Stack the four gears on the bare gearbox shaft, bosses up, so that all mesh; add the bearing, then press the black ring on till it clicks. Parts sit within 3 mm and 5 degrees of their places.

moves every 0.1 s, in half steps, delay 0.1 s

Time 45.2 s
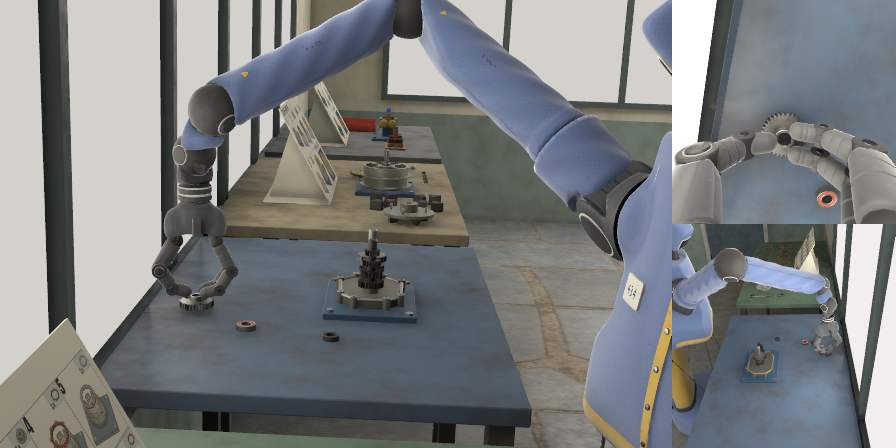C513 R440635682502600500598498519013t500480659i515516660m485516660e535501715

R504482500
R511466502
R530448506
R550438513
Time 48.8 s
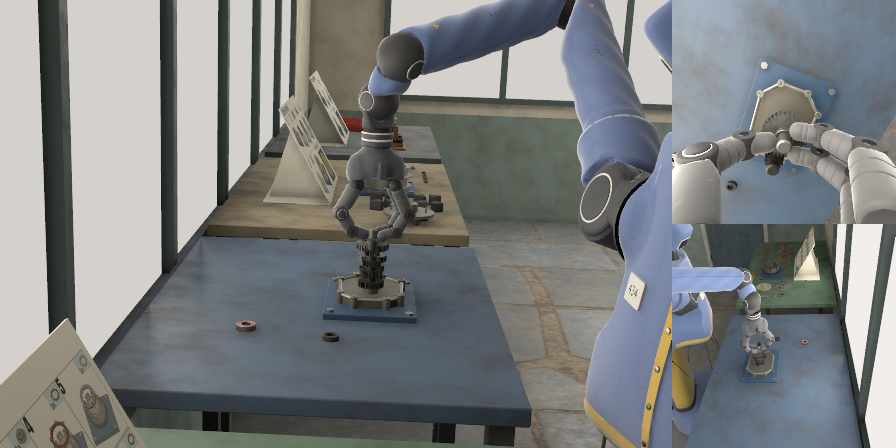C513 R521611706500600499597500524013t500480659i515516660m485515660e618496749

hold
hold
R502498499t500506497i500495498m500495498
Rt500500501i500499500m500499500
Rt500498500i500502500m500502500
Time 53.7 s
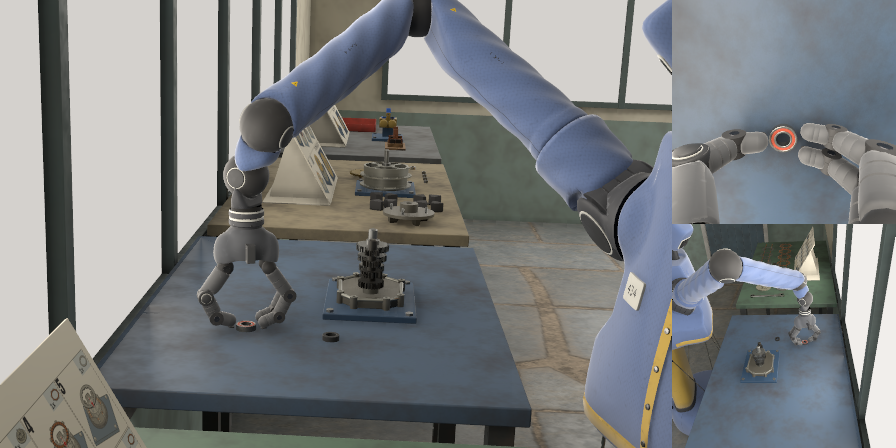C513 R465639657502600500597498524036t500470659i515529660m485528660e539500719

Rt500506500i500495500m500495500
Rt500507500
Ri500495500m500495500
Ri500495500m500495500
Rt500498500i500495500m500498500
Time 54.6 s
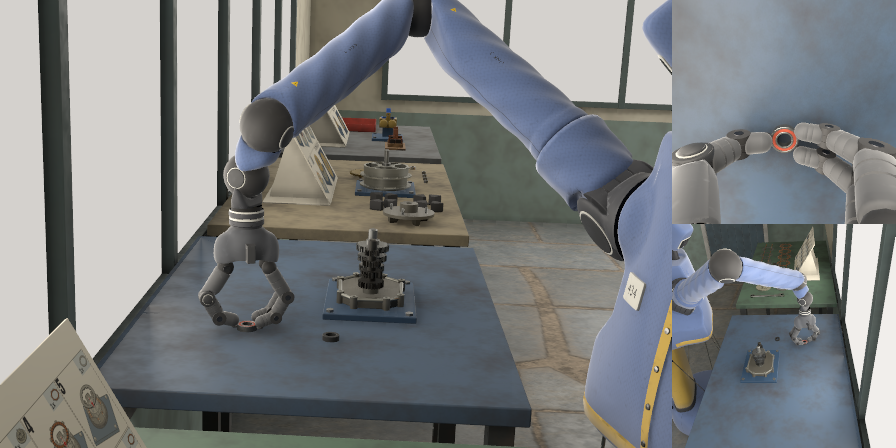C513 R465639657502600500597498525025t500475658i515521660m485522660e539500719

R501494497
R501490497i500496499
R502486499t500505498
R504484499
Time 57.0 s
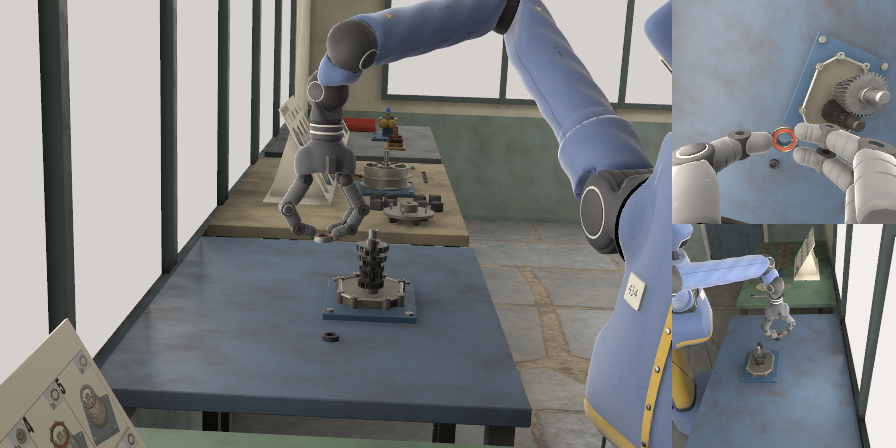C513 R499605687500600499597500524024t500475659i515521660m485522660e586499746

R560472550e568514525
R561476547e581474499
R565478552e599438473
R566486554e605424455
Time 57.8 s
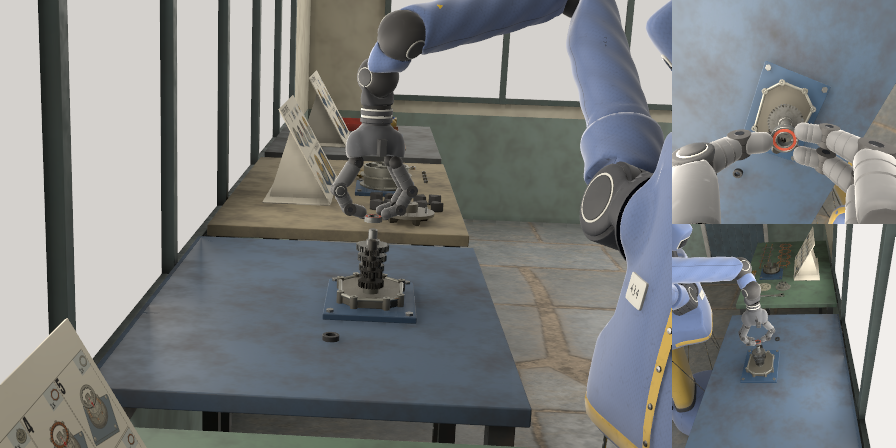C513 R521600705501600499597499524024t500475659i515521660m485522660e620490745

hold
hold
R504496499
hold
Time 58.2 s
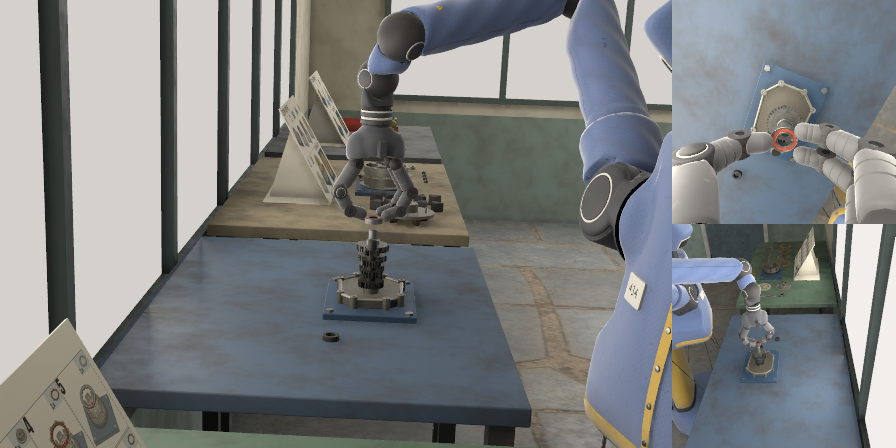C513 R521601706501600500597499524024t500475659i515521660m485522660e621490745

R502500499
R503508497
R503514497499500503500
R502516499
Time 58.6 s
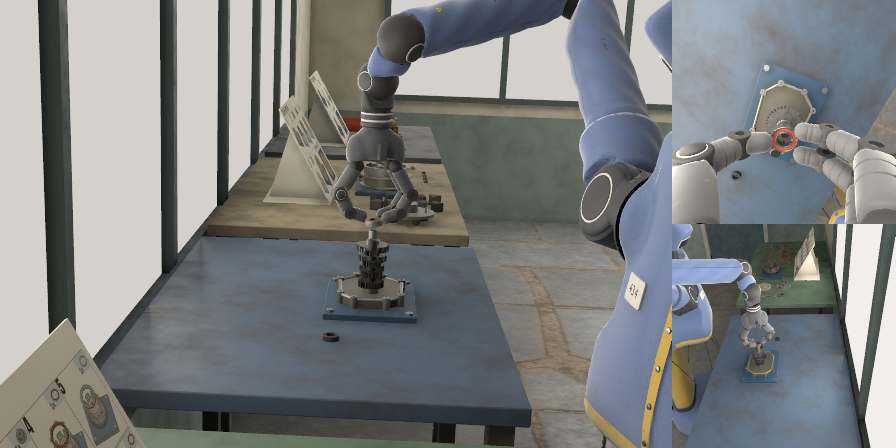C513 R521602706501600500597499524024t500475659i515521660m485522660e620491746

R504516500
R503520497
R501522497
R502518499
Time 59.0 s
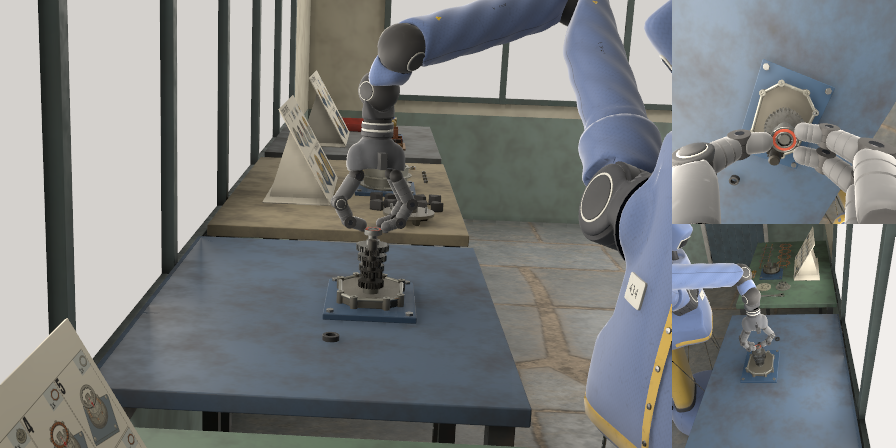C513 R521607706500600499597500525024t500475659i515521660m485522660e620494748

R504508499
R503500497
hold
hold
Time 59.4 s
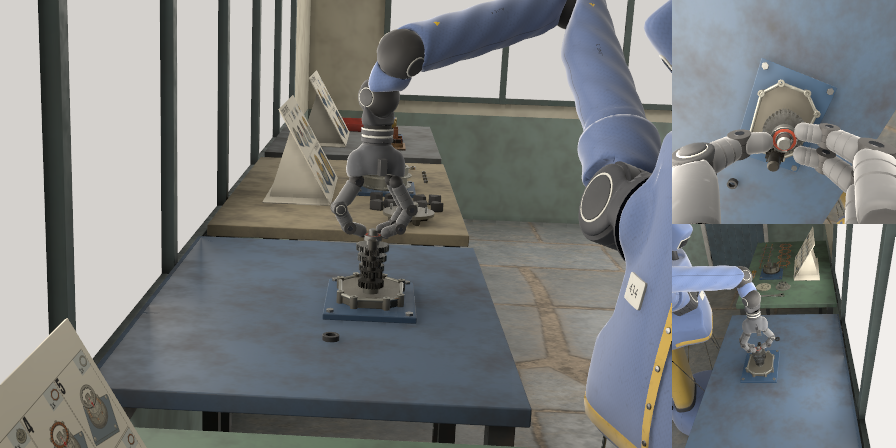C513 R521609706500600499597500524024t500475659i515522660m485523660e619495749

Rt500505498i500497499m500495498
Rt500502499i500499499m500498499
Rt500499500i500501500m500501500
Rt500498500i500502500m500502500
Rt500496500i500504500m500504500
Ri500504500
Rt500498500
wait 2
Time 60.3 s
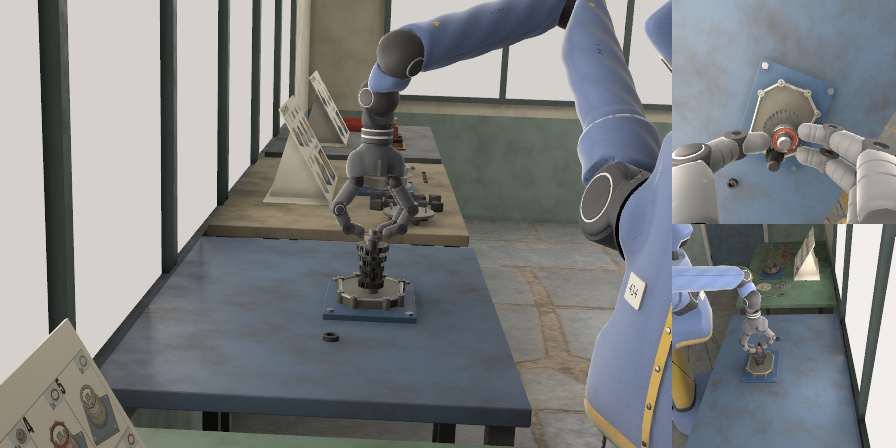C513 R521610706500600499597500524032t500472659i515526660m485526660e619495749

hold
R502482499t500499500i500502500m500501500
R501464497t500501500i500499500m500499500
R501450491i500499500
R497448480
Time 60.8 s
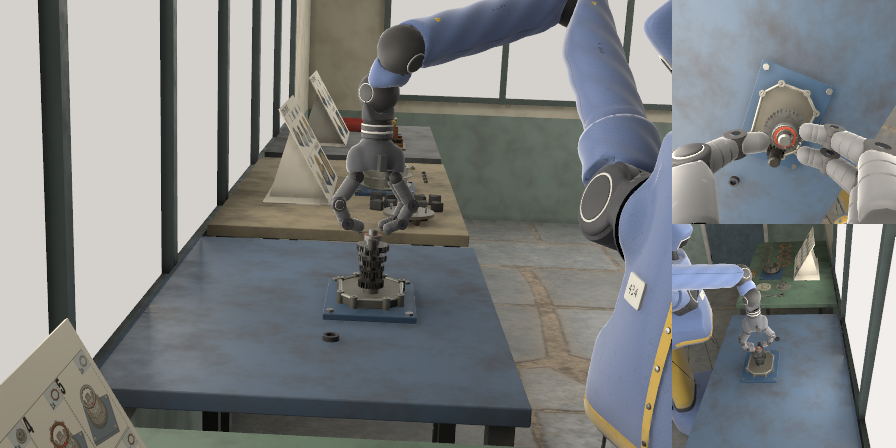C513 R521606706500600499597500525033t500471659i515527660m485527661e620494748

R488464451
R479486422
R472510404501500497500
R469524398e410486479
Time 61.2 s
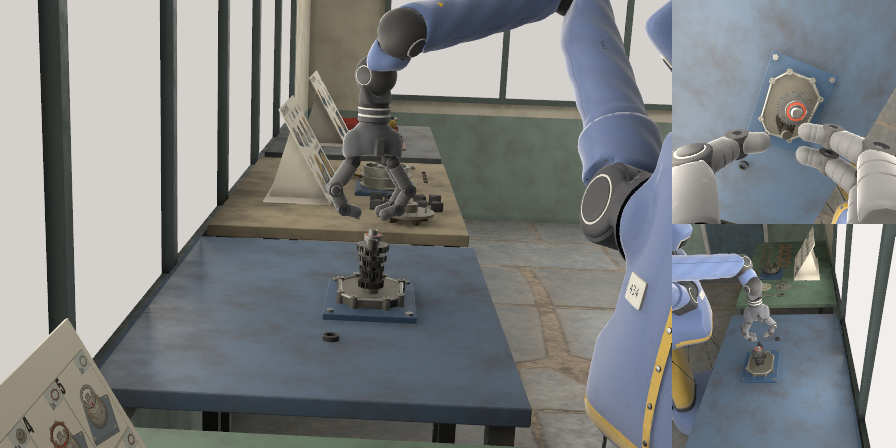C513 R518599696500600500597500524031t500473659i515525660m485526660e615489744

R469536398e410492479
R474542399
R474546405
R475548409
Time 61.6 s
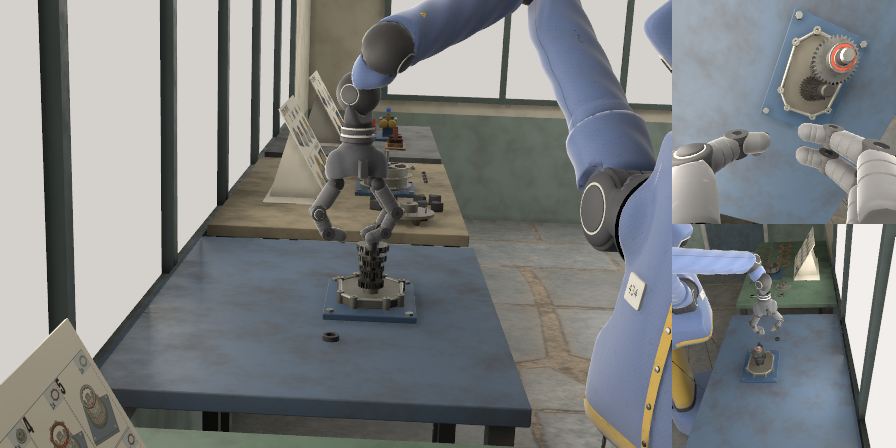C513 R512605678502600501597498524030t500473659i515525660m485526660e594484736

R475554413
R476560417497500499500
R480566426
R483568438
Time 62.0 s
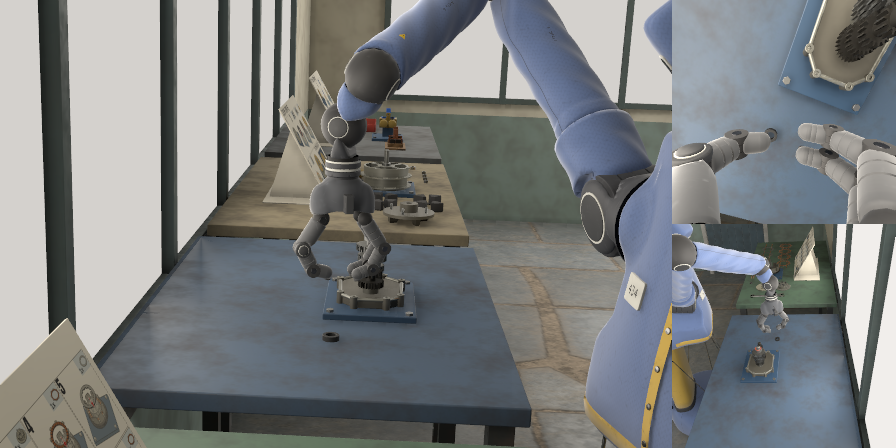C513 R506617658502600502597498524030t500473659i515525660m485526660e572482726

R491558461e435540499
R497542480e454556526
R502522495e477546530
Re492524518
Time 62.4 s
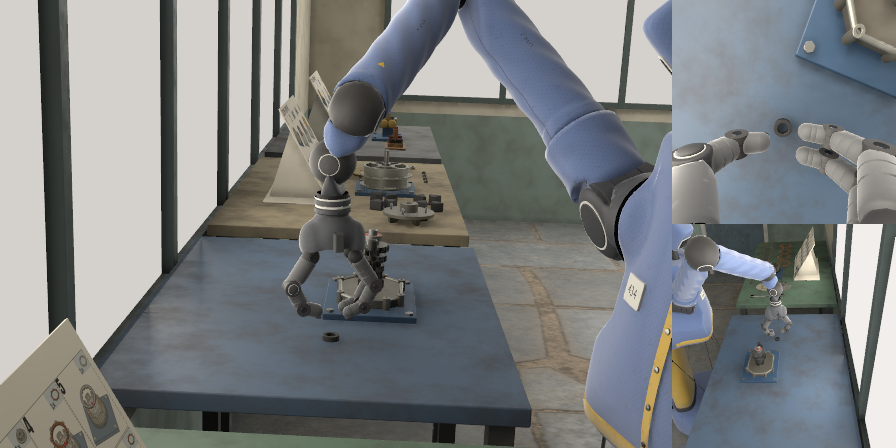C513 R502631647503600501597497525030t500473659i515525660m485526660e556488722

hold
hold
R501508497
R500518500
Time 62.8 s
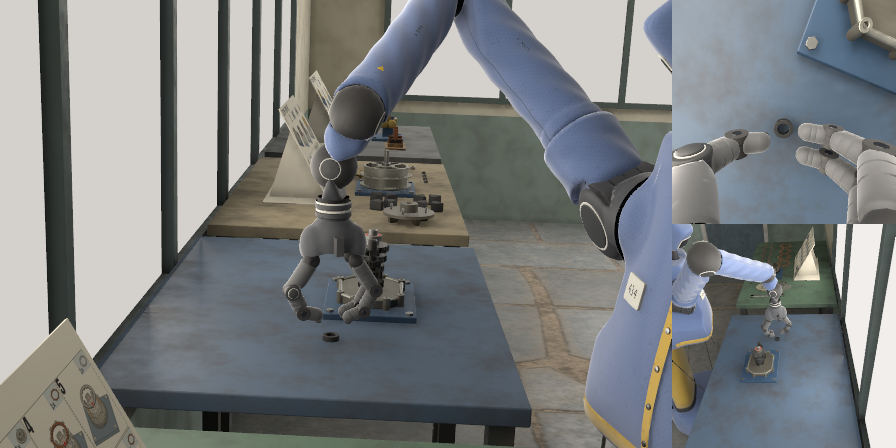C513 R502632647502600501597498525030t500473659i515525660m485526660e556491724

R501524502
R503526501
R504520499
R503512497
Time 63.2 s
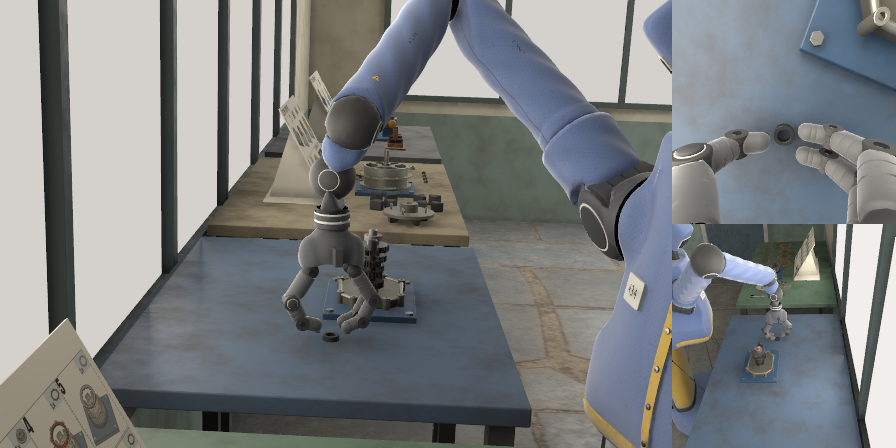C513 R502638647502600500597498525030t500473659i515525660m485526660e552493724

R503504497
hold
hold
Rt500508500i500491500m500491500
R502498499t500501499i500499499m500498499
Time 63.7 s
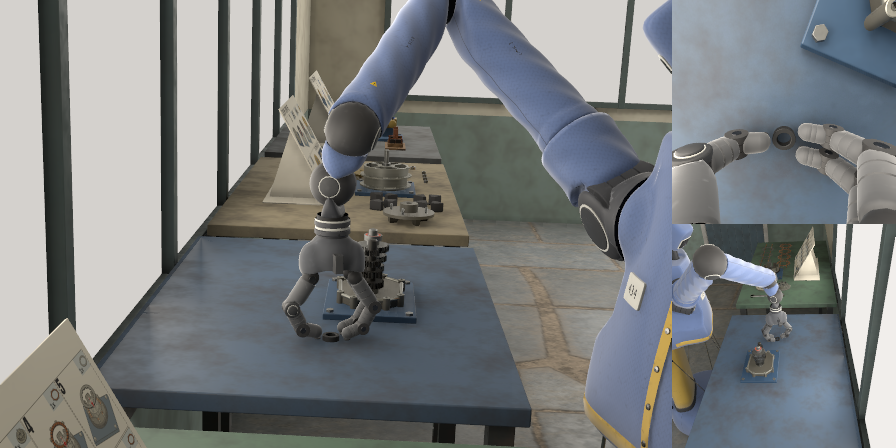C513 R502640647502600500597498525030t500473659i515525660m485526660e551494724

Rt500505498i500496498m500495498
Rt500503500i500495500m500495500
Rt500503501i500496501m500496501
Rt500503501i500496501m500496501
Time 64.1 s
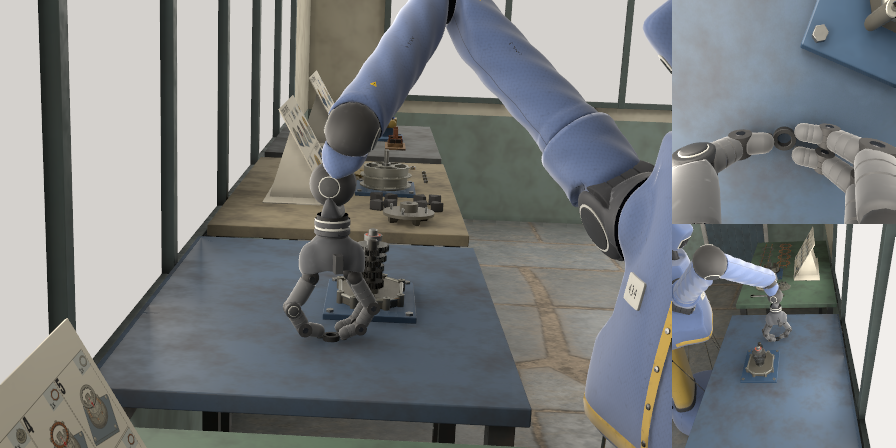C513 R502640647502600500597498525020t500478657i515520659m485520659e551494724

Rt500501499i500498499m500498499
Rt500506496i500495496m500494496
Rt500511493i500491494m500490494
Rt500512493i500490494
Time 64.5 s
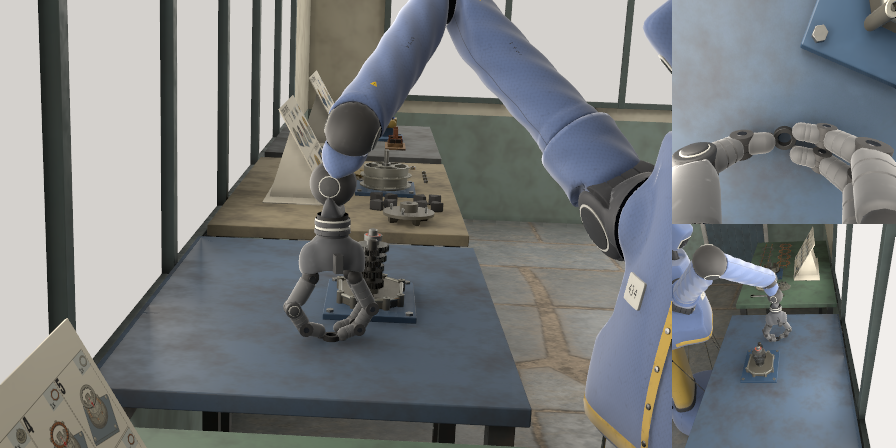C513 R502640647502600500597498525018t500478658i515519660m485518660e551494724

R502496499t500513494i500489495m500488495
R502494499m500488494
R504490499
R503484497t500513493
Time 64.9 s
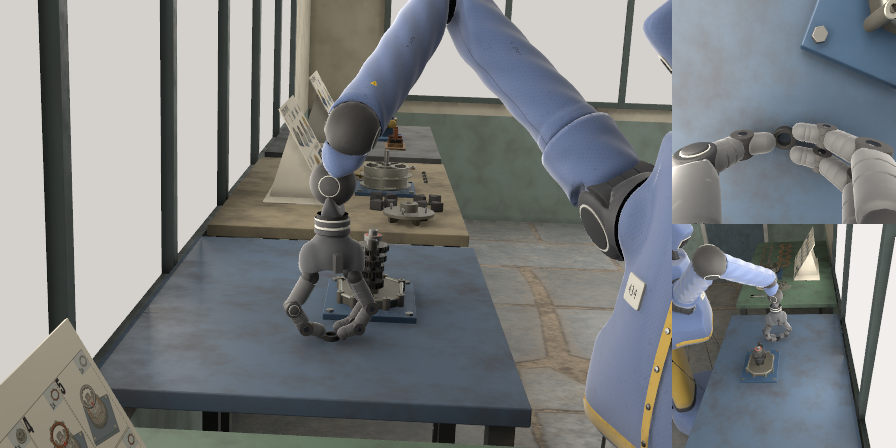C513 R502639647502600500597498525017t500479658i515519660m485518661e551494724

R501484497
hold
hold
hold
hold
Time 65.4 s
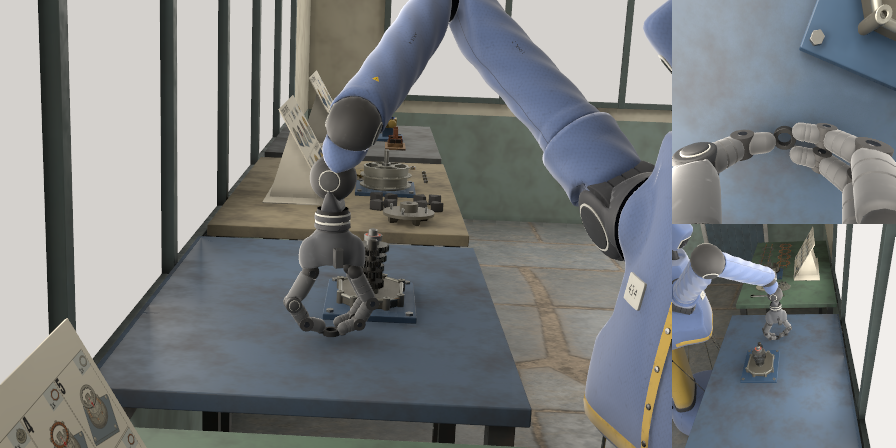C513 R502637647502600500597498525017t500479659i515519660m485518661e553493724

R504484499
R504468500
R506446510
R511432522
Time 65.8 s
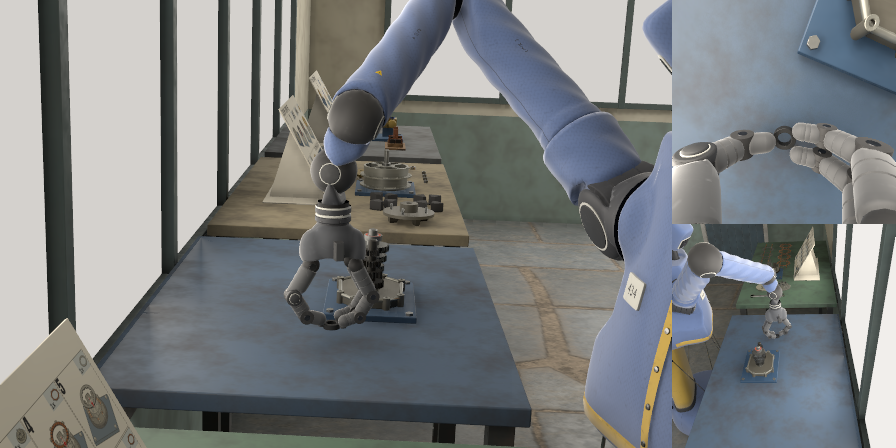C513 R502633648502600500597498525017t500479659i515519660m485518661e555492724

R514422537
R519422555500500500500
R521428567
R524436574500500500500
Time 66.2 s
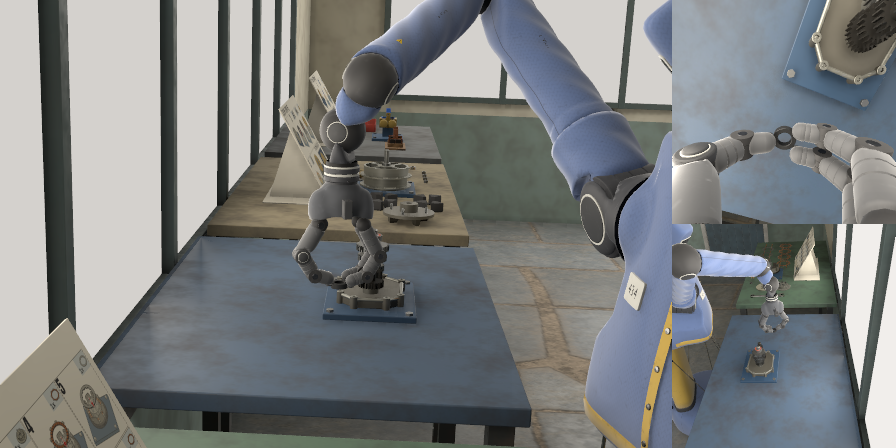C513 R505617658501600499597499525017t500479659i515519660m485518661e571489732

R526444580
R531452585
R532460588502500499500
R531464591
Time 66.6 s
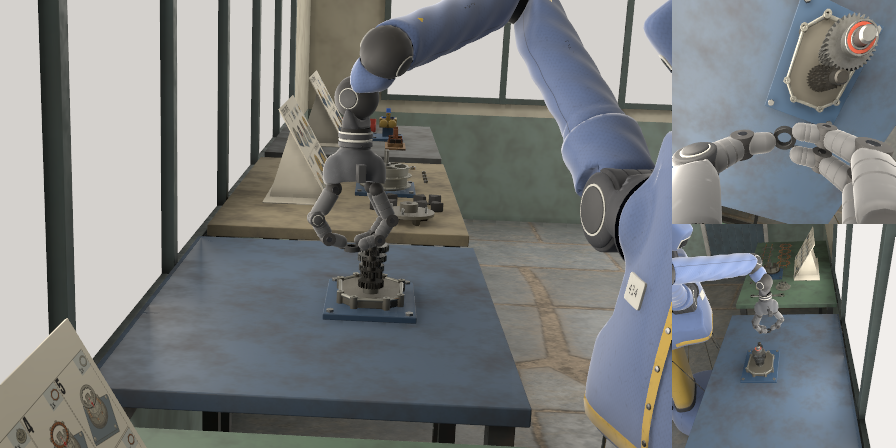C513 R511606675501600498597500525017t500479659i515519660m485518661e591493744

R531470591502500499500e591490508
R531474591e596454478
R531480585e585452471
R527490575503500501500e566480487
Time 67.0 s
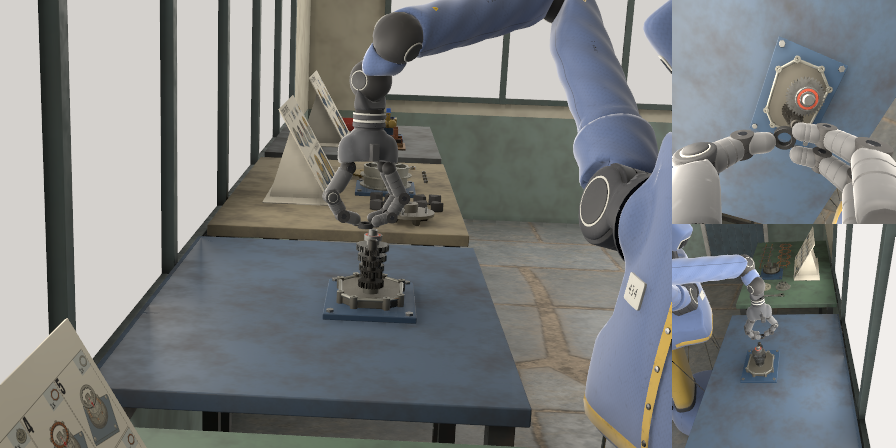C513 R518600695501600497597500525017t500479659i515519660m485518661e612492747

R519502555
R512508532
R505506513
R503500501
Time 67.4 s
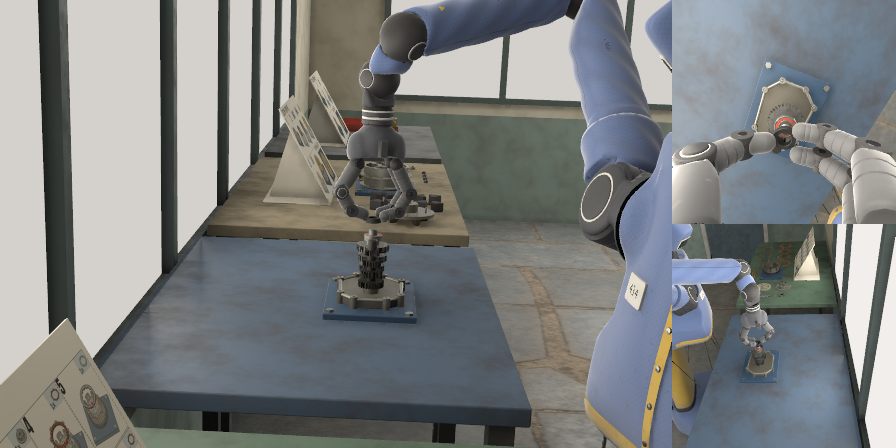C513 R521601706500600497597500525017t500479659i515519660m485518661e622491746

hold
hold
R503504497
R503512497
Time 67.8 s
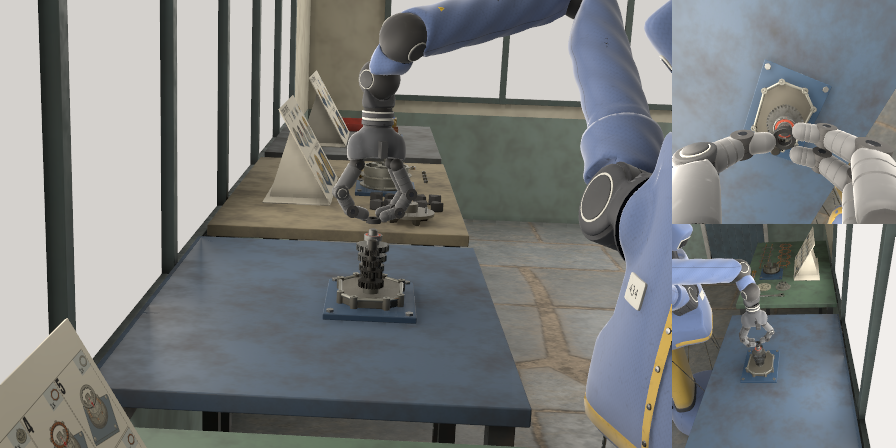C513 R521602706500600498597500525017t500479659i515519660m485518661e622490745

R503516497
R502514499
R502512499
R504510499499500503500
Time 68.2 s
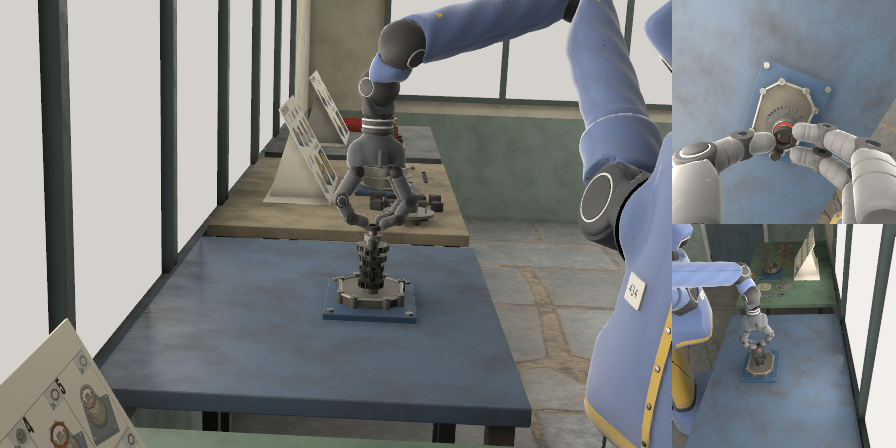C513 R521605706500600498597500525017t500479659i515519660m485518661e621492747

R503512497
R503510497
R501512497
R501516497
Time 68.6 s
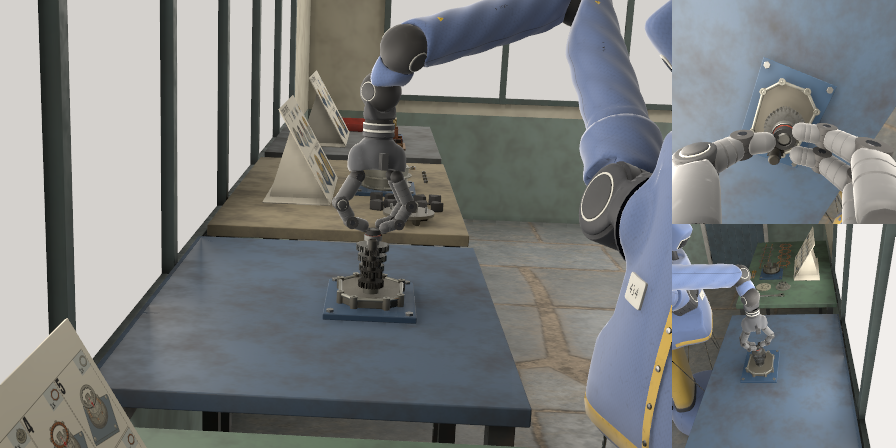C513 R521607706499600497597501525018t500478658i515519660m485518660e621494748

R501520497
R503520497
R503520497
hold
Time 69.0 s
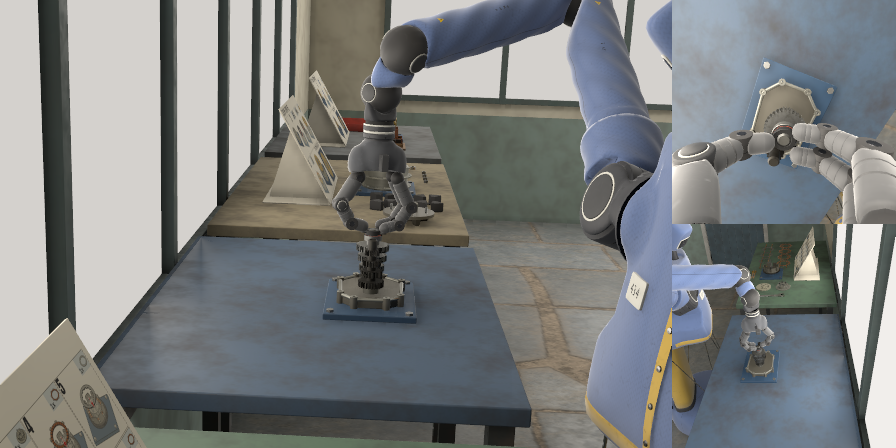C513 R521608706499600497597502525018t500478658i515519659m485518659e621494749

R500512496
R500506496
R502500495
R502496495
R503494497
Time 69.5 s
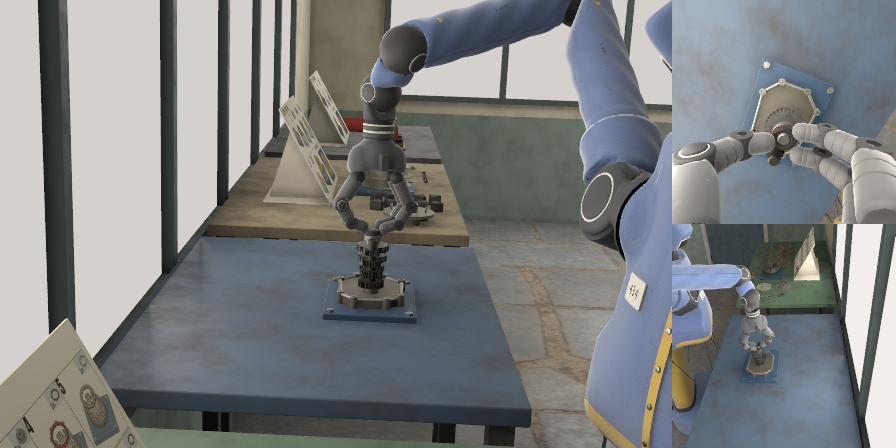C513 R521607706499600497597501525018t500478658i515519659m485518660e621494748

R503492497
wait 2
Rt500507496i500494497m500494497
Rt500500499i500499500m500500499
Rt500498500i500502500m500502500
Rt500497500i500503500m500503500
R501494497t500496500i500504500m500504500
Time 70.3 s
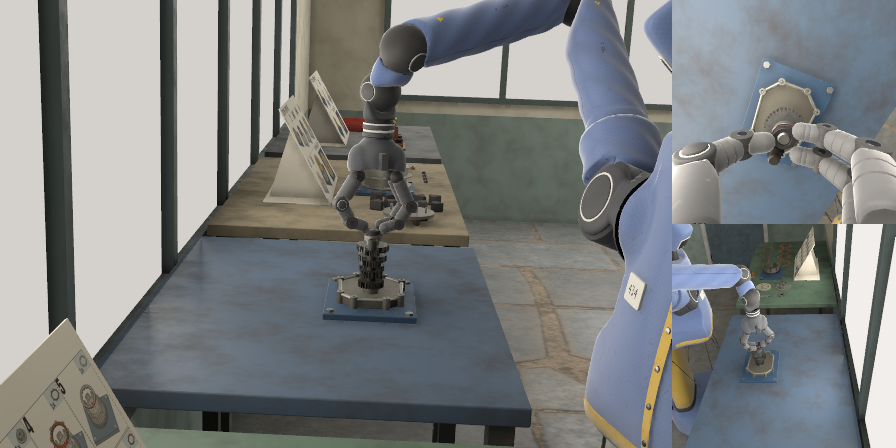C513 R521607706499600497597501525018t500478659i515519660m485518660e621494748

Rt500498500m500504500
hold
hold
R503490497t500494500i500507500m500507500
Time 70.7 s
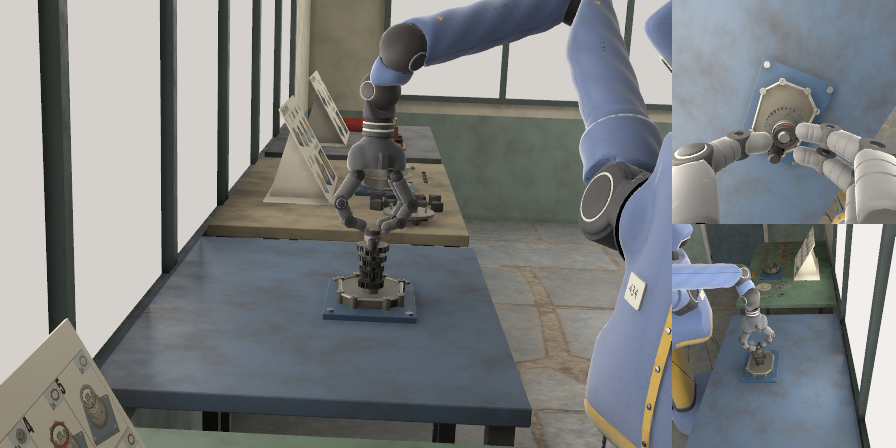C513 R521607705499600497597501525025t500475658i515523660m485523660e621494748

R503478497
R503458497t500494500i500507500m500507500
R505438496t500491504i500512506m500512506
R514420492t500488512i500517516m500517516
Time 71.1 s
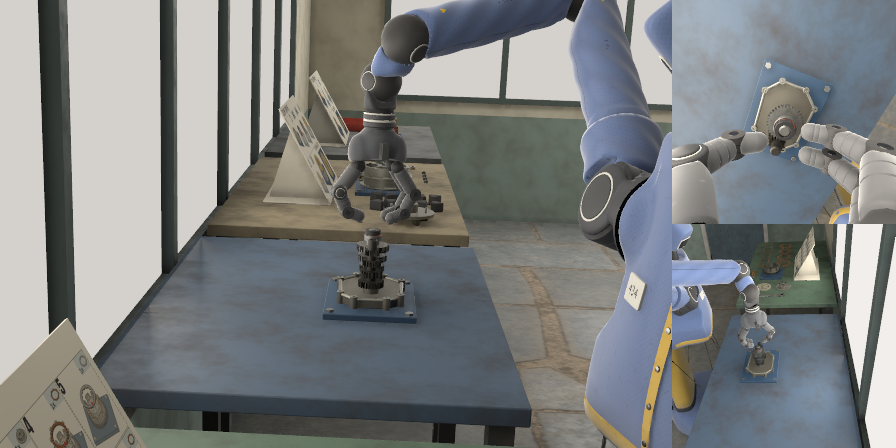C513 R521601705499600497597501525038t500469658i515530660m485530661e623492747

R524410484t500486516m500514515
R531412480
R534424476
R533442479t500496503
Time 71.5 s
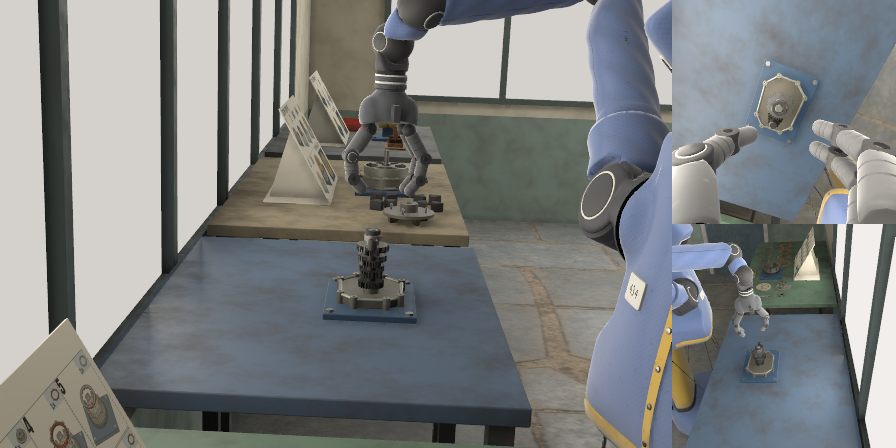C513 R526582702499600497597502525070t500454675i515546676m485546676e632484740

R526460484t500500499
R515476490499500498500t500500499
Rt500501499
hold
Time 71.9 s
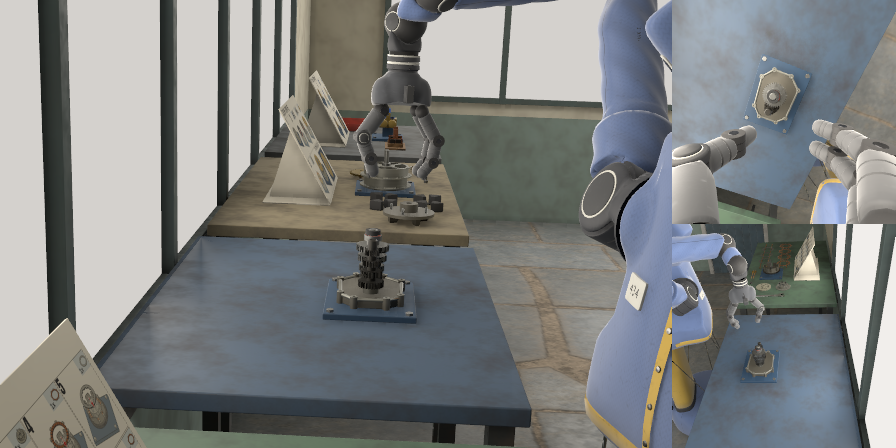C513 R531575699499600497597502525071t500453675i515546676m485546677e638481735

hold
hold
hold
hold
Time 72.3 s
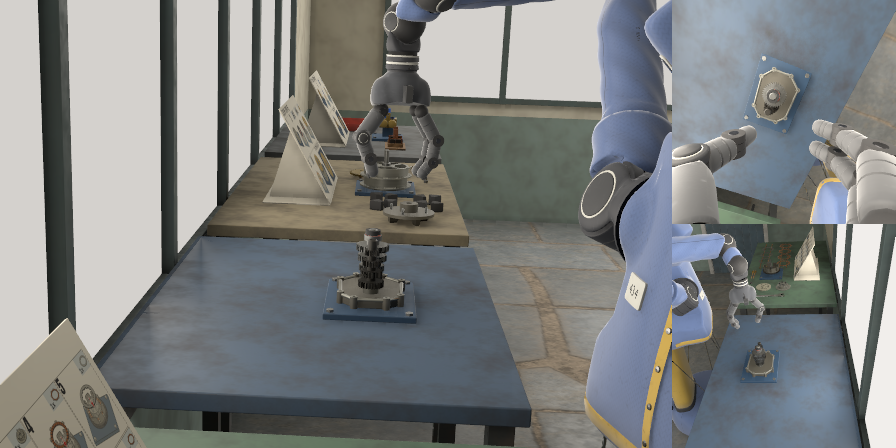C513 R530575699500600497597501525071t500453675i515546676m485546677e637480735

hold
hold
hold
hold
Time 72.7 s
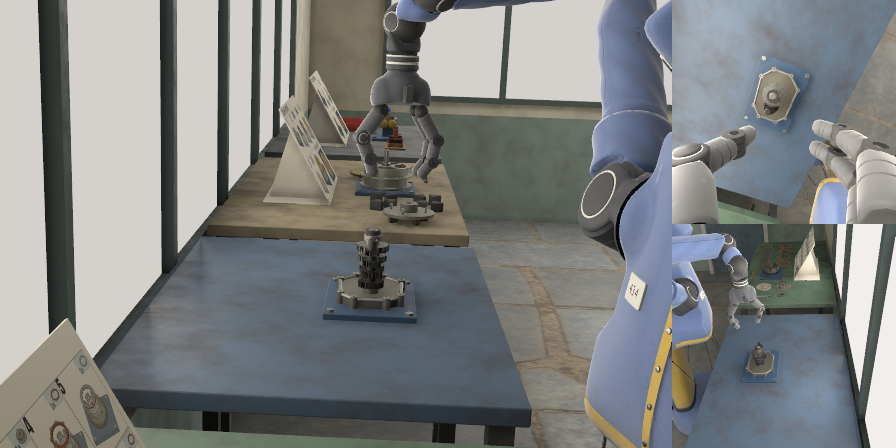C513 R530575699500600497597501525071t500453675i515546676m485546677e637480735

hold
hold
hold
hold
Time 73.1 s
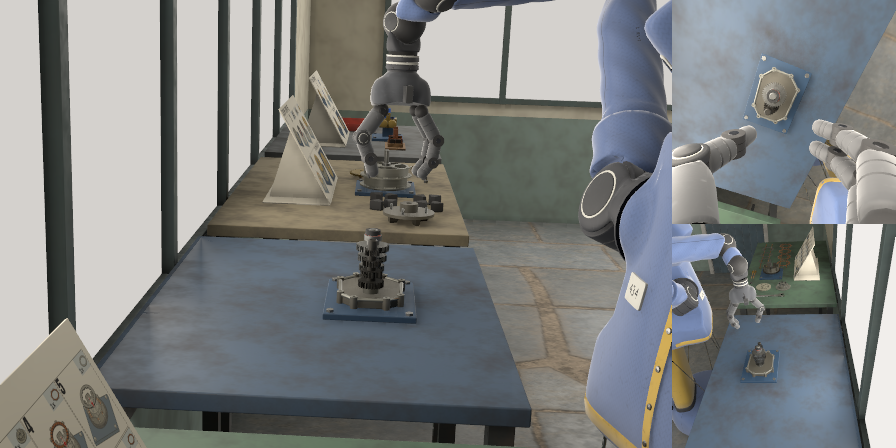C513 R530575699500600497597501524071t500453675i515546676m485546677e637480735

done
